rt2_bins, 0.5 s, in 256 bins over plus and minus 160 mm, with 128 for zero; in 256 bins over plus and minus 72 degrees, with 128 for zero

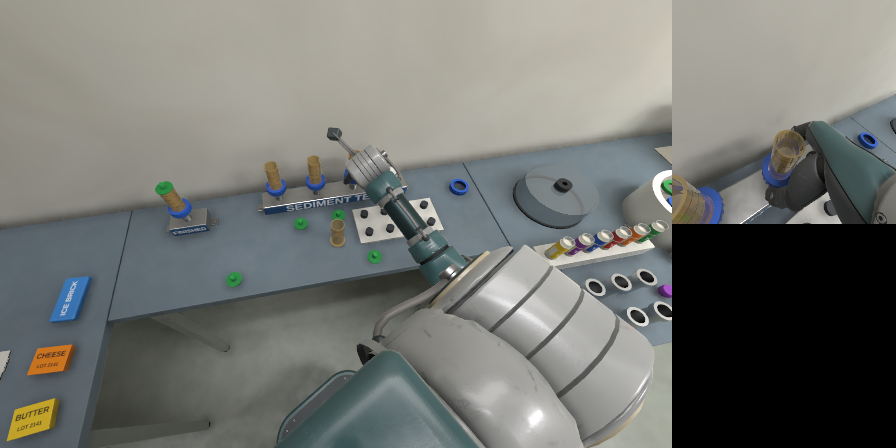R 510 -435 98, 41 10 -91, 23 -97 0, 58, tips 15 9 124, 24 82 126, 6 82 126, -10 41 60, -22 41 54. Base. Head -38 58. Camera 106 -48 709, 42 -33 -85, -62 -78 0

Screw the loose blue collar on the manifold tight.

0 130 130 128 128 128 208 107 128 128 128 128 127 128 128 128 128 128 128 132 128 128 131 128 128 128 128 128
